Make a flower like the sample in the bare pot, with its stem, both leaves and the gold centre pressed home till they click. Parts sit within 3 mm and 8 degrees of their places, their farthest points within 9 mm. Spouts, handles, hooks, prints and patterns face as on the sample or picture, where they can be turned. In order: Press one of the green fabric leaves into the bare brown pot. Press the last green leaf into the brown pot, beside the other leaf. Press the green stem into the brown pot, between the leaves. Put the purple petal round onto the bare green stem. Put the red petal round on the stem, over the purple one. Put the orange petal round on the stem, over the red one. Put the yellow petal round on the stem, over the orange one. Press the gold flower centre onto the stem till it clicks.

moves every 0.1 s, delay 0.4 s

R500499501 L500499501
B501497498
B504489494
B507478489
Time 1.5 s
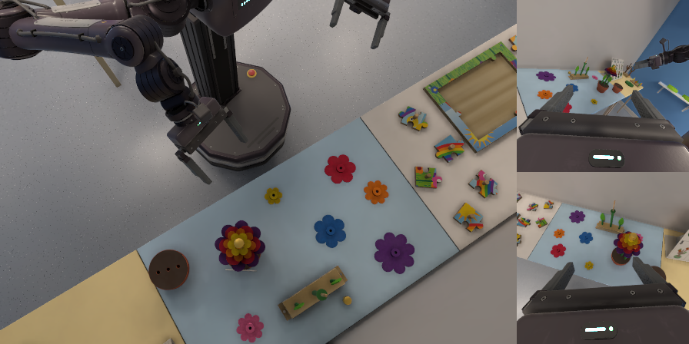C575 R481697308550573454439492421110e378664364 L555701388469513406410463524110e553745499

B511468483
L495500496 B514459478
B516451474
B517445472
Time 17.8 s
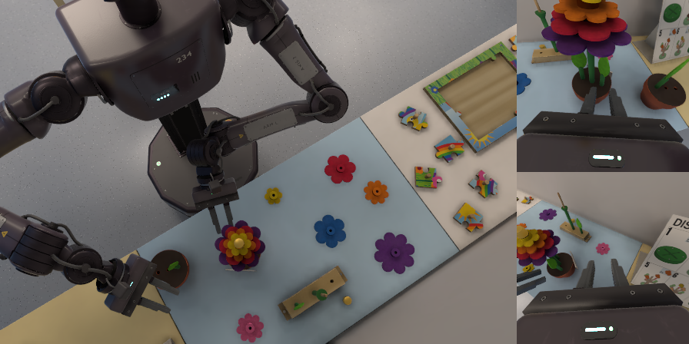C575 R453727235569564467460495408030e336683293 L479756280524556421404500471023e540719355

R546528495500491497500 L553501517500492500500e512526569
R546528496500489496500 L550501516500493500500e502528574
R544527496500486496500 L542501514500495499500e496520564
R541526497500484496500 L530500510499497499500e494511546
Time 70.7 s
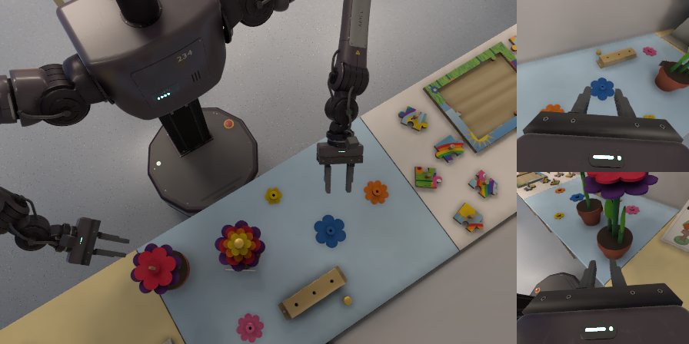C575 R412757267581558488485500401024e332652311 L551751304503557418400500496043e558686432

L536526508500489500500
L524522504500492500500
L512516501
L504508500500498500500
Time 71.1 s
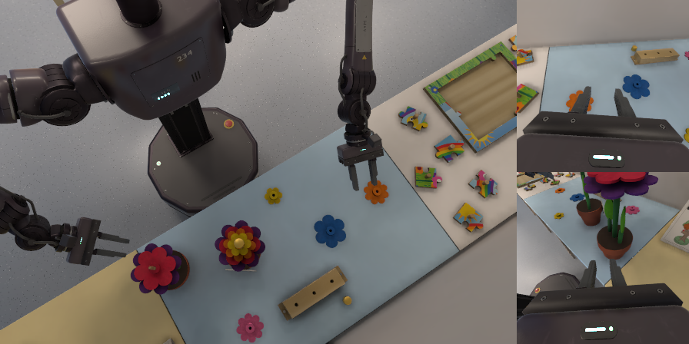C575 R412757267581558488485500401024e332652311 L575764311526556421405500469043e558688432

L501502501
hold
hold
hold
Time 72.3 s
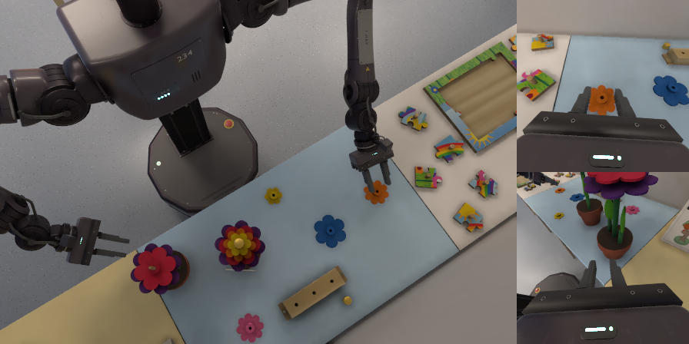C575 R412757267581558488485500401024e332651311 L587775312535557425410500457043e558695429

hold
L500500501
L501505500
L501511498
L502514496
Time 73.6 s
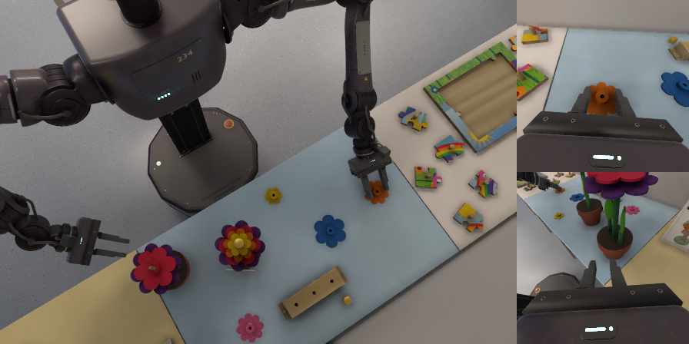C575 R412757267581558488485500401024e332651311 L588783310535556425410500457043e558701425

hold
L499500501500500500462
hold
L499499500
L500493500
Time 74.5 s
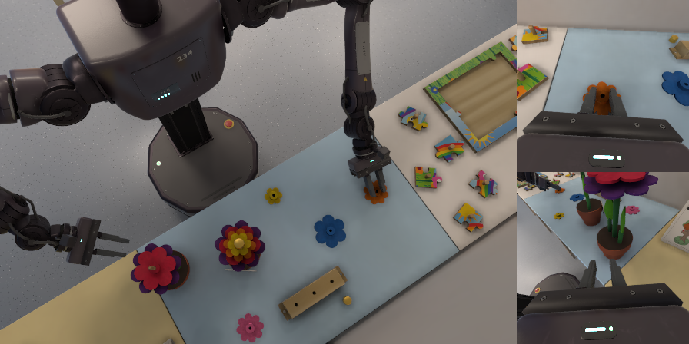C575 R412757267581558488485500401024e332651311 L588783310536557426410500457024e558702425

L474476481500505500500
L466472477500507500500
L462469474500508500500
L461468473500508500500
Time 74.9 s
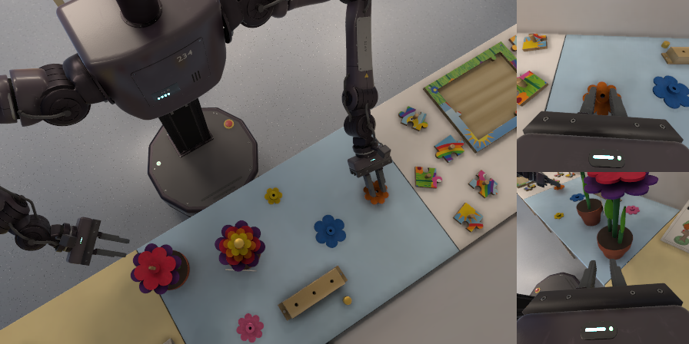C575 R412757267581558488485500401024e332651311 L586778309535556425409500458024e558699426

L461468473500508500500e505504485
L460469473500509500500
L461468473500509500500
L461469474500508501500
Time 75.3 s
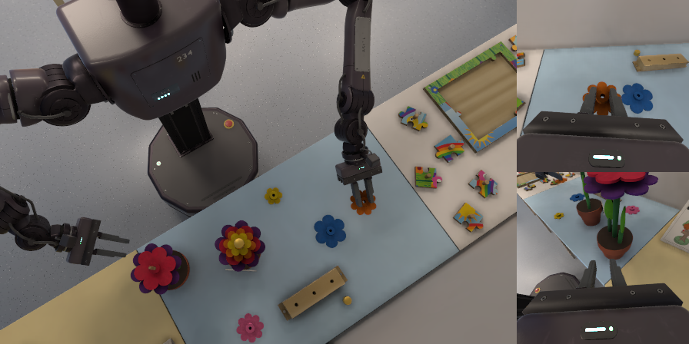C575 R412757267581558488485500401024e332651311 L571764297526556422405500469024e559699425

L461469474500508501500
L460468473500509500500
L461468474500509500500
L461468474500509500500
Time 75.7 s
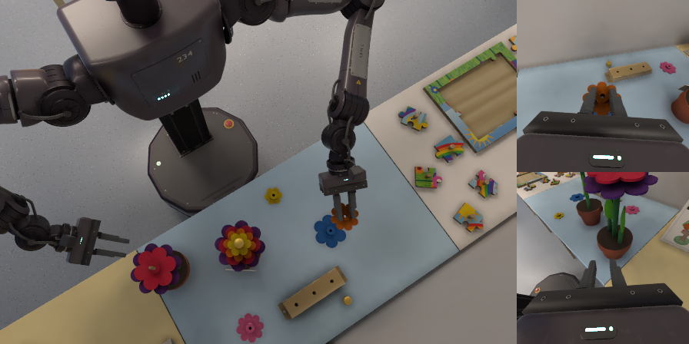C575 R412757267581558488485500401024e332652311 L554750285516556419402500481024e561701417

L461469474500509500500
L461469474500509500500
L461468474500509500500
L459469475499509500500
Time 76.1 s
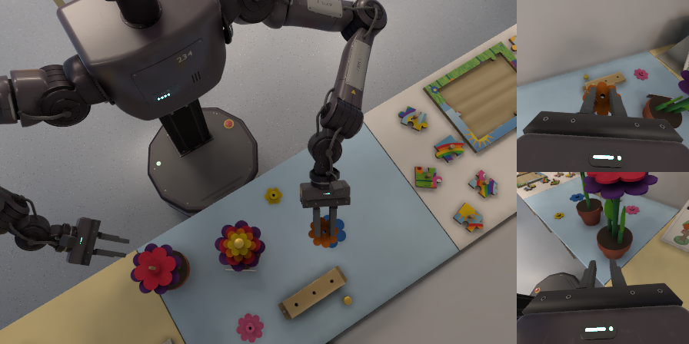C575 R412757267581558488485500401024e332652311 L536737273505557418400500494024e562706402

L457471477499509500500
L455473480500509500500
L453475482500510500500
L450480486500510500500
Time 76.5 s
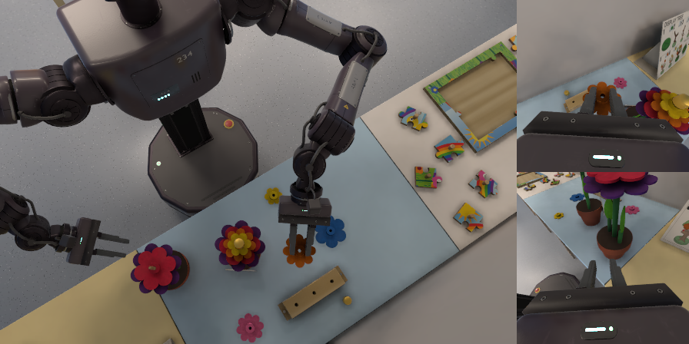C575 R412758267581558488485500401024e332651311 L519723260493557418400500508024e560706383

L447484490500509501500
L445488495500509501500
L445493498499509500500
L444498503499509500500
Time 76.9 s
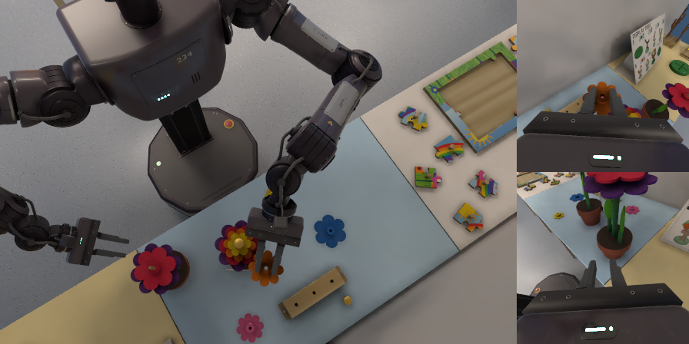C575 R411758267581557488485500401024e332651311 L499712251482557420403500522024e555702364

L444501506500508500500
L444504508500508500500
L445505508500508500500
L448507508500508500500
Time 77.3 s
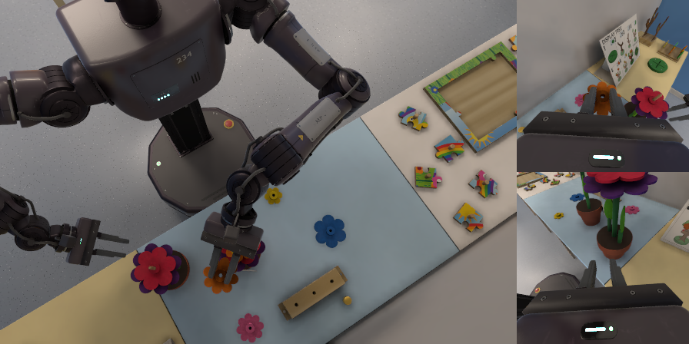C575 R411758267581557488485500401024e332651311 L477709248472556422406500534024e546699350

L454508507500507500500
L468509506499504501500
L482508505499502501500
L493505503
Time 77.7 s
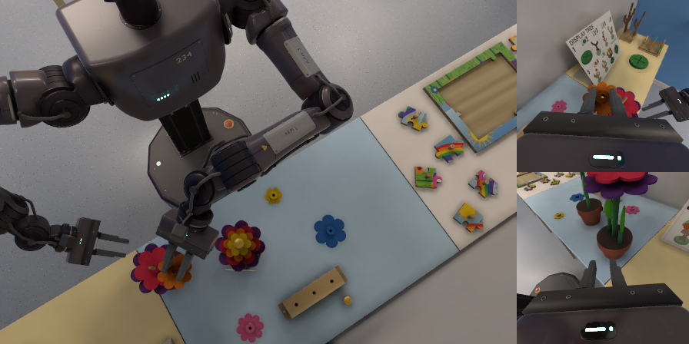C575 R411758267581557488485500401024e332651311 L452711250463557427411500545024e536699340

L498502502500501500500
hold
hold
hold
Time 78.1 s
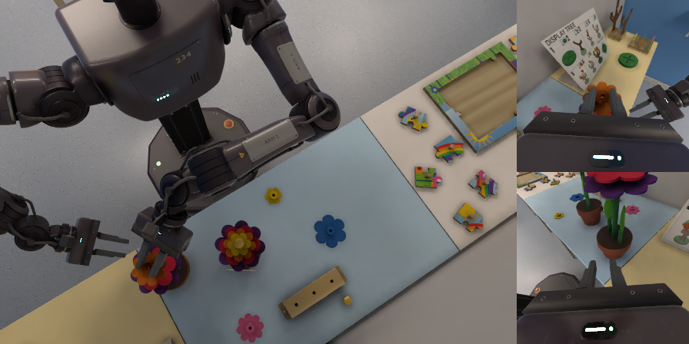C575 R411758267581557488485500401024e332651311 L437715252458556429414500551024e529700336

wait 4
L501499502
hold
L501499502
hold
hold
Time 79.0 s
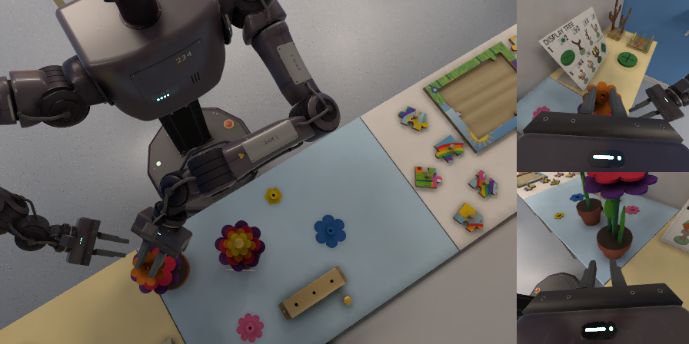C575 R411758267581557488485500401024e332651311 L437715252457556429415500552024e529701336

L500503503
L500507503
L500509502
L500510502
L500515502
L501518501
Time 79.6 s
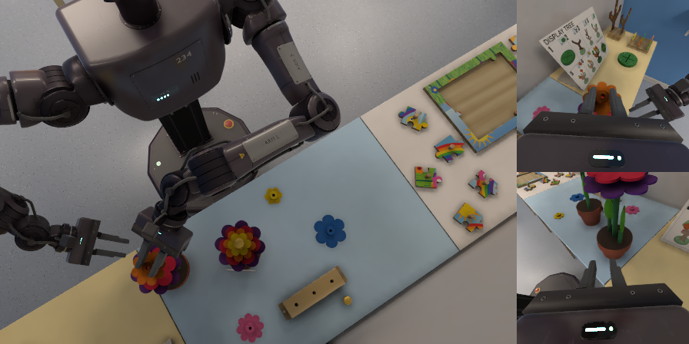C575 R411758267581557488485500401024e332651311 L437715252457556429415500552024e529701336

L501516501
L501511502
L501506502
hold
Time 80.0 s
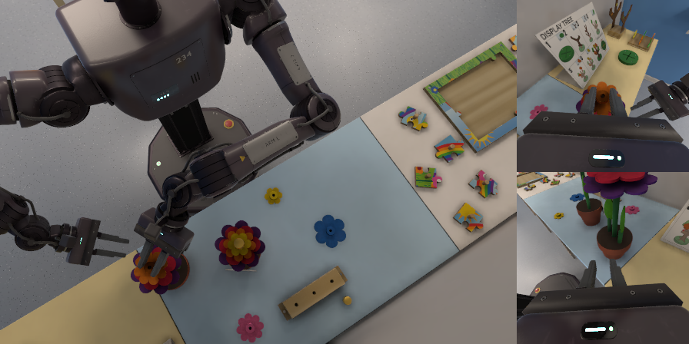C575 R411757267581557488485500401024e332651311 L437721252457556429415500552024e530704338

hold
L501500502500500500514
hold
hold
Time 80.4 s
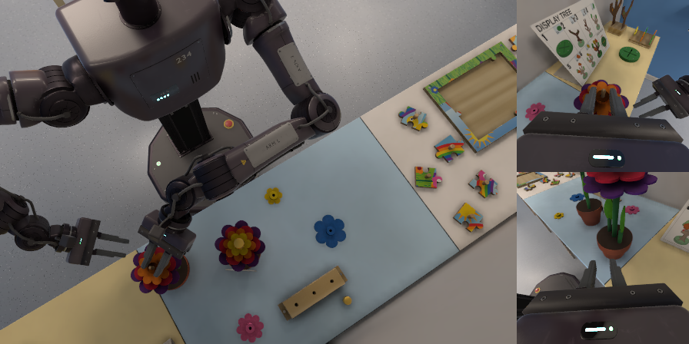C575 R411758267581557488485500401024e332651311 L437727252457556429415500552024e531706339

hold
L500498501
hold
L500498502
L503493507
L507488513
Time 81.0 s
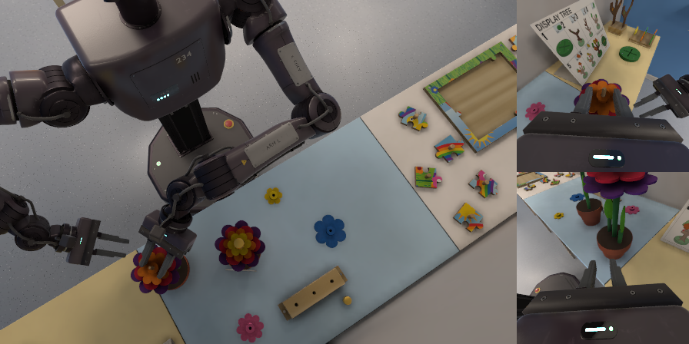C575 R411758267581557488485500401024e332651311 L437727252457556429415500552038e531706340

L510487517
L512490519500500500506
L515499524500501500500
L519509530501502500500
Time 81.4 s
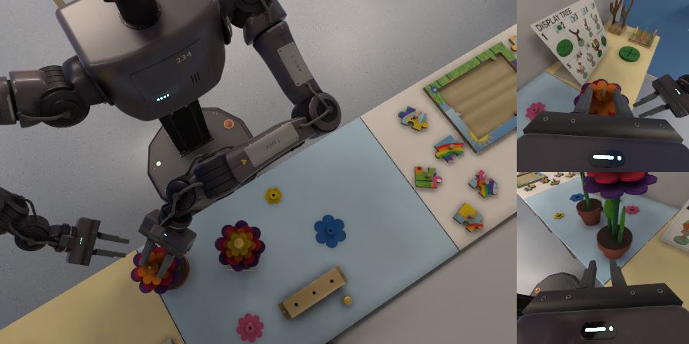C575 R411758267581557488485500401024e332651311 L437727253457556429415500552038e531706340

L523516535501503500500
L526521539500503499500
L528525539500503499500
L530525537501503500500
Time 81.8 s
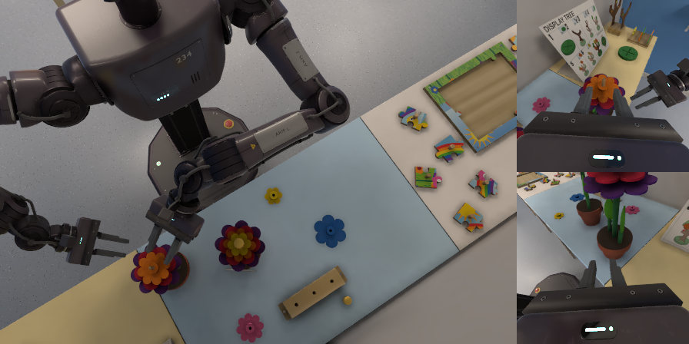C575 R411757267581557488485500401024e332651311 L442723261457556430415500553041e537706344

L534526533501503500500
L536526530501503499500
L539526526501503499500
L541525523
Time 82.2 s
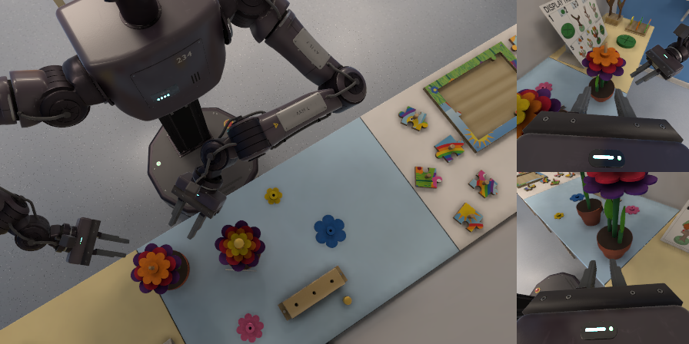C575 R412757267581557488485500401024e332651311 L452730275455557431417501556044e549711361

L543525522501502500500
L543525521501502499500
L543525521501502499500
L543526521501502500500
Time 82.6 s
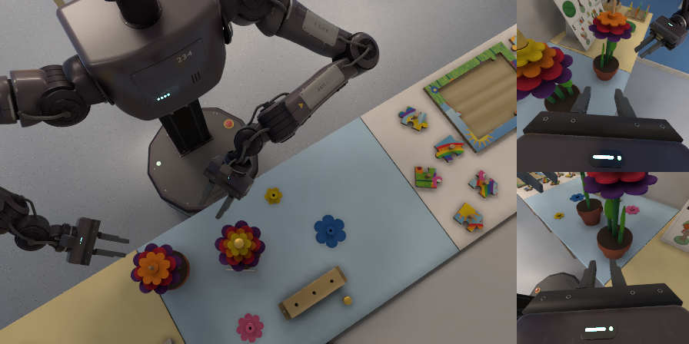C575 R411757267581557488485500401024e332651311 L469743290452559435420500560044e559712386

L543526521500502500500
L541527520500502499500
L536529517500502499500
L529529513500502500500
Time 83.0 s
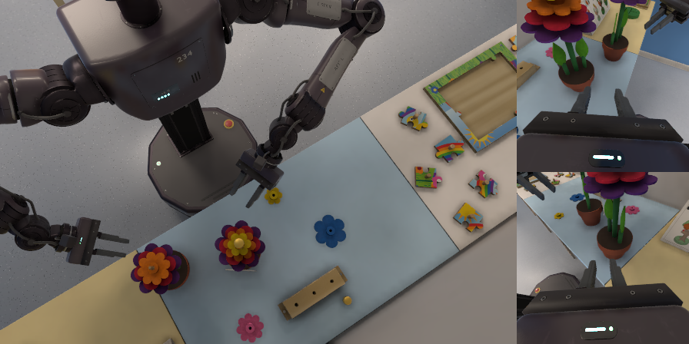C575 R411757267581557488485500401024e332652311 L488754299451560437421500562044e562706407

L517525507
L506518502
L500509500
L500504500
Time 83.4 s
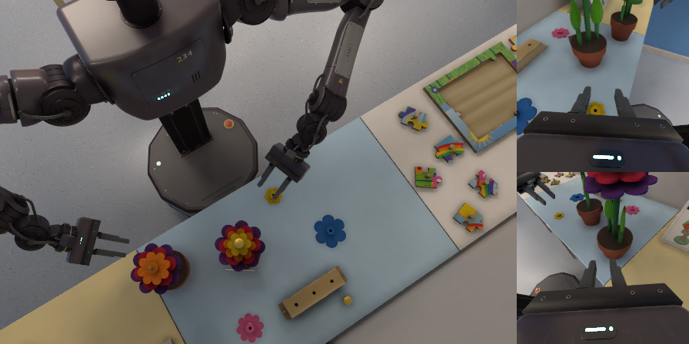C575 R412757267581557488485500401024e332652311 L505766308449560439423501564044e561700419

hold
hold
hold
hold
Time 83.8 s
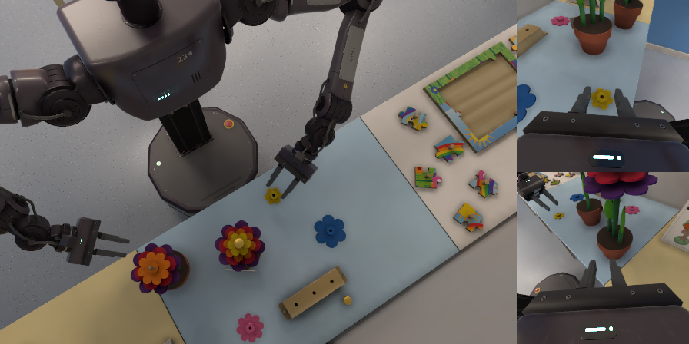C575 R412757267581558488485500401024e332652311 L510775309448560439424500565044e560701419

hold
hold
L499499501
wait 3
L498506499
L497512497
L497515497
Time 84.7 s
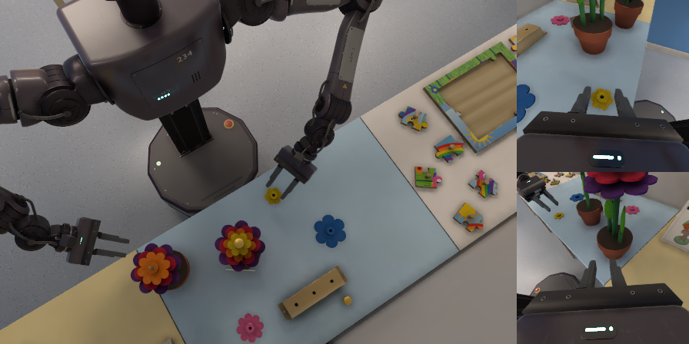C575 R412757267581558488485500401024e332652311 L510775309448560439424500565044e560702419

L497515497
L497511499
L498507500
hold
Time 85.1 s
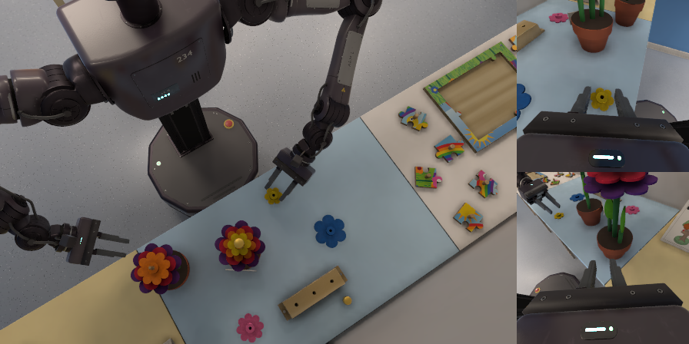C575 R412757267581558488485500401024e332652311 L509779308448560439424500565044e560704418

hold
L500499501500500500460
L500499501500500500460
L500499500500500500460
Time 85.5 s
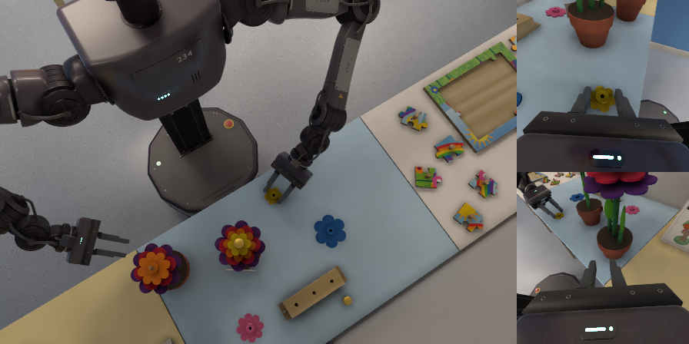C575 R412757267581558488485500401024e332652311 L508783307448560439424500565044e560707415

hold
L500500501500500500465
hold
L500499501
L500494501
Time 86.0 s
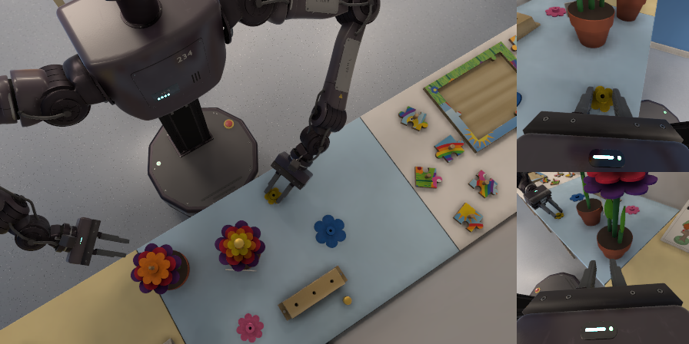C575 R412757267581558488485500401024e332652311 L508783307448560439424500565028e560707415

L500488501
L497486500
L493485498
L485480494500499500500
L476473490
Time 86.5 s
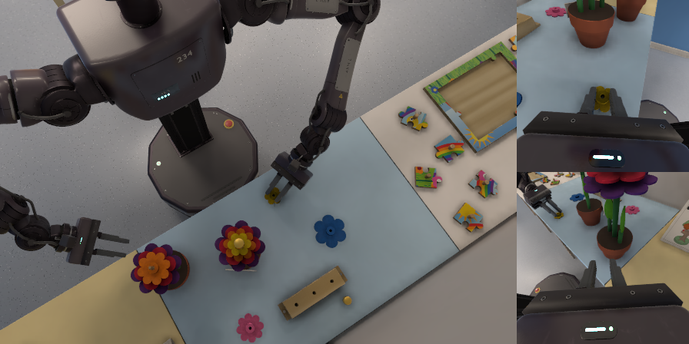C575 R412757267581558488485500401024e332652311 L508782307448560439424500565024e560707415

L469468487500498500500
L466465485
L464464485500498500500
L465463485500498500500
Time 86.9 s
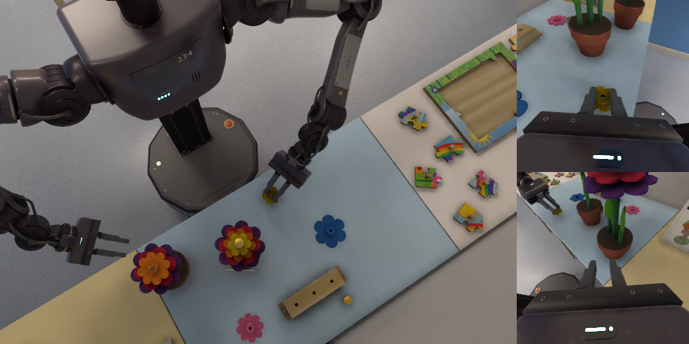C575 R412757267581558488485500401024e332652311 L505775305449561439424500565024e560705415

L465464485500498500500
L465464485500498500500e497505457
L464464485500498500500e496502452
L464464485500498500500
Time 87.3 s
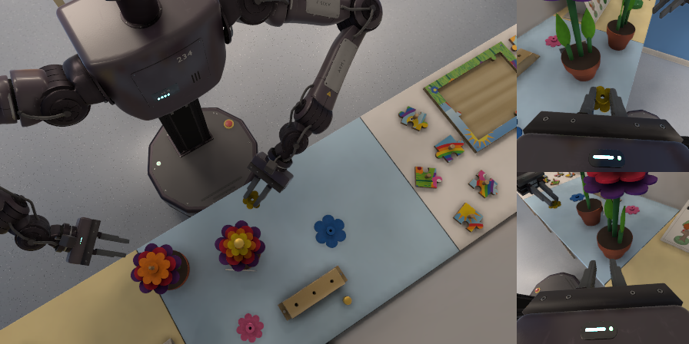C575 R411757267581557488485500401024e332652311 L490760299450561438422500562024e561708407

L465465484500498500500
L465465483500498500500
L466466480500497500500
L467467476500497500500
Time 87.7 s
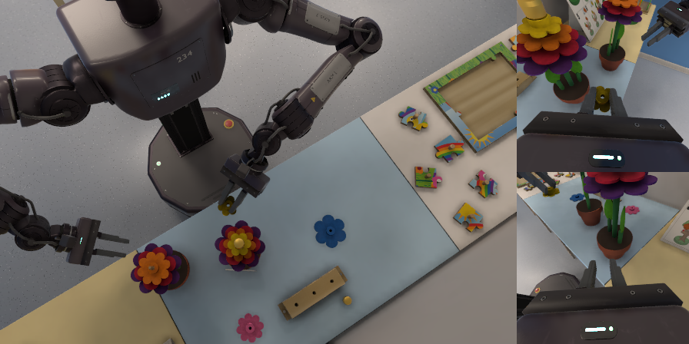C575 R411757267581558488485500401024e332652311 L475745291452561436420500560024e560711390

L469470471499497500500
L470474468499497500500
L472477464500497500500
L474480462500497500500
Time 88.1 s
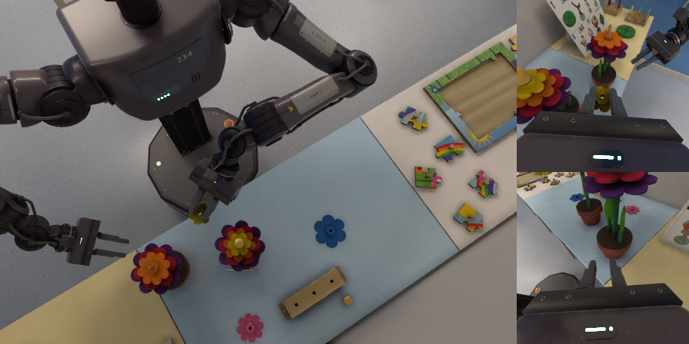C575 R411758267581558488485500401024e332651311 L459730283455561435418500557024e553708365

L477485463499497500500
L481490468499497500500
L488497478
L494502489
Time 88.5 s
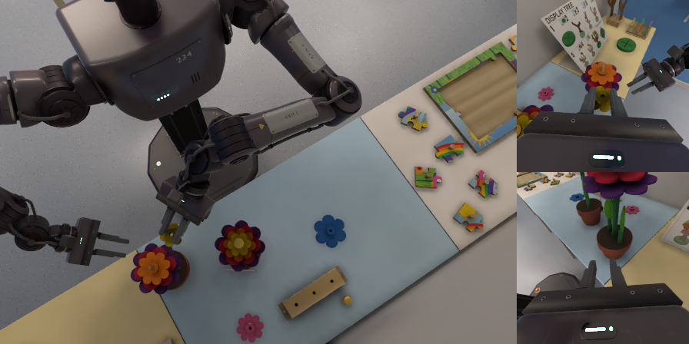C575 R411758267581557488485500401024e332651311 L447720270457561433416500554024e540700344

L499503496
L500501499
hold
hold
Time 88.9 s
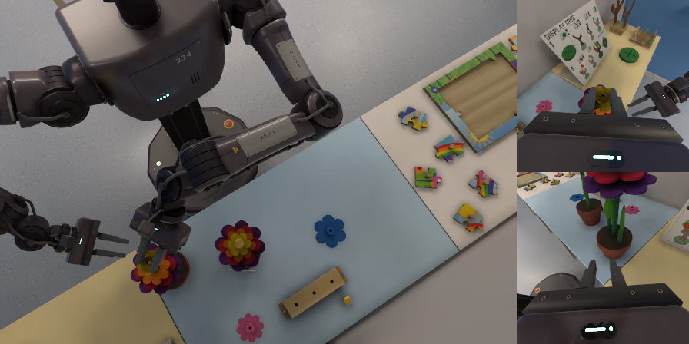C575 R411758267581557488485500401024e332651311 L437714254460561432414500550024e528694334

hold
hold
hold
L501499502
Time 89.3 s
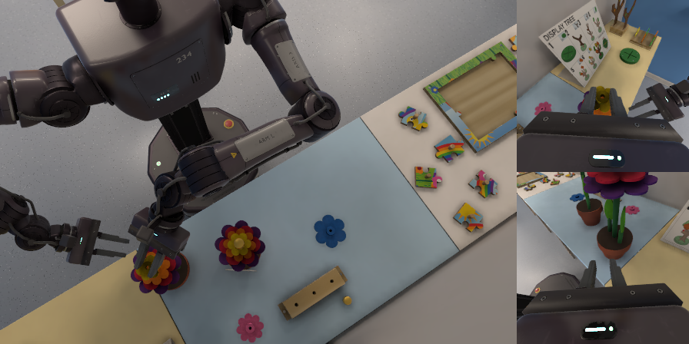C575 R412757267581558488485500401024e332651311 L436715252460561431414500550024e527695334

hold
L501499503
hold
L501499502
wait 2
L500502502
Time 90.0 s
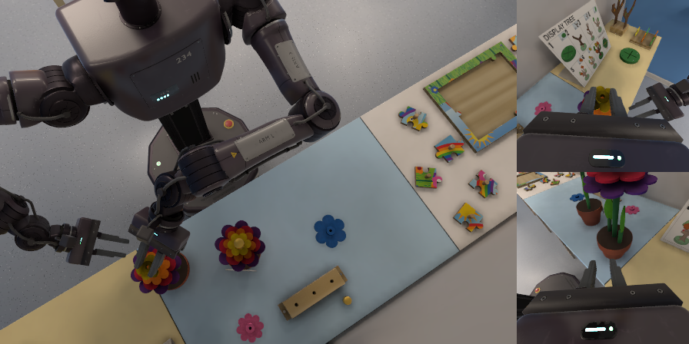C575 R411758267581557488485500401024e332651311 L437715252460561431414500550024e528695334

L500506501
L500508501
L500508502
L501510502
L501511502
L500511502
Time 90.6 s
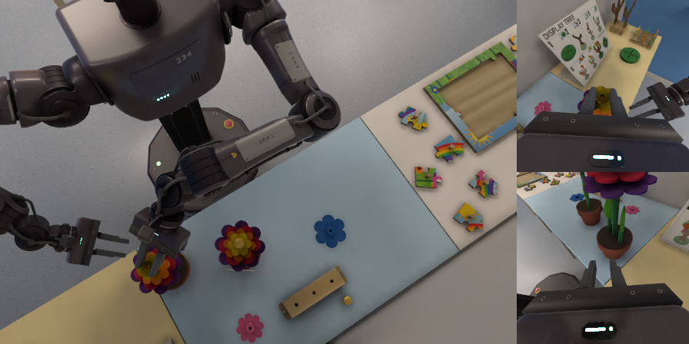C575 R411758267581557488485500401024e332651311 L437717252460561431413500550024e528695334

L501509502500499500500
L501504502
hold
hold
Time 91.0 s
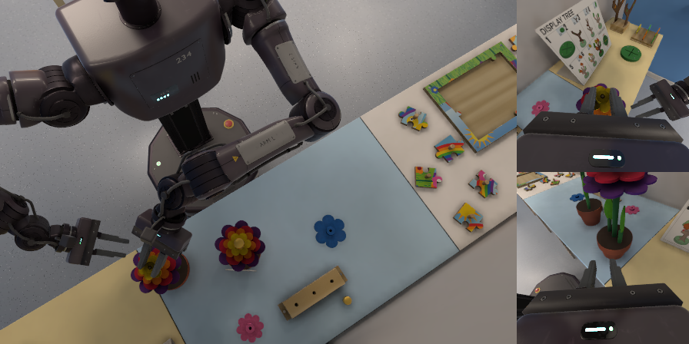C575 R411758267581557488485500401024e332651311 L437721252460561431414500550024e529698335

L500499502500500500513
hold
hold
hold
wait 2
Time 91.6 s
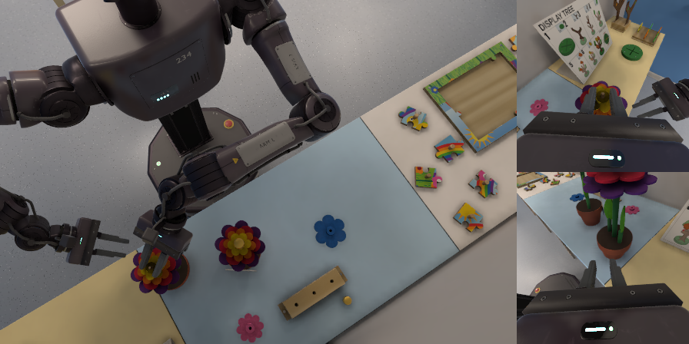C575 R411758267581557488485500401024e332651311 L437724252461561431413500549024e529699336

hold
L501499501
L503496504
L506491510
